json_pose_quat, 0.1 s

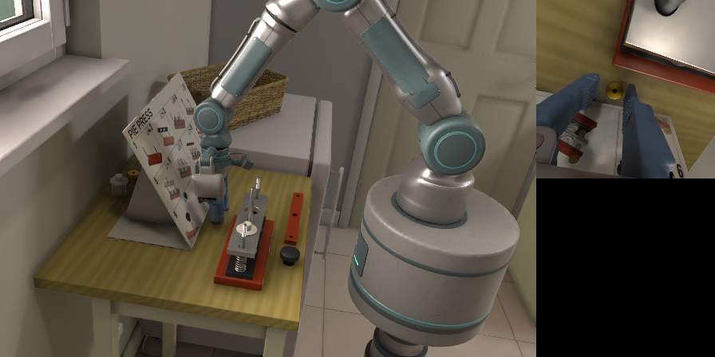R 513 32 29, -12 10 -99, 1 100 10, 41. Base. Camera 348 1070 710, 5 -88 -47, -99 -11 11
{"arm": {"position": [0.513, 0.032, 0.029], "rotation": [0.058, -0.001, -0.997, -0.049], "gripper": 0.041}, "base": [0.000, 0.000, 0.000]}

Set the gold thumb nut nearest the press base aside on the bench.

{"arm": {"position": [0.513, 0.032, 0.016], "rotation": [0.057, -0.001, -0.997, -0.049]}}
